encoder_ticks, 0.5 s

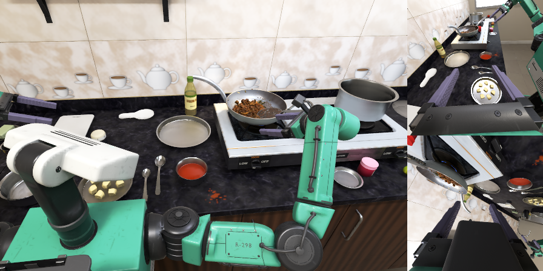R joints 81 112 -41 88 132 -83 128, 371 -507 271, 78 37 -51, -55 79 -28, 70. L joints 81 66 -41 83 -43 88 -46, 424 171 318, 19 -90 -39, -98 -20 -1, 80. Torso joints 592. Camera -240 -209 710, 79 -10 -61, -11 -99 2
2969,3326,1585,3054,3551,1100,3500,70,2964,2799,1581,2994,1557,3048,1522,80,592

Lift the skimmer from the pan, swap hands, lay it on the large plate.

2990,3385,1489,3123,3449,1288,3332,65,2964,2798,1581,2994,1557,3048,1522,80,592
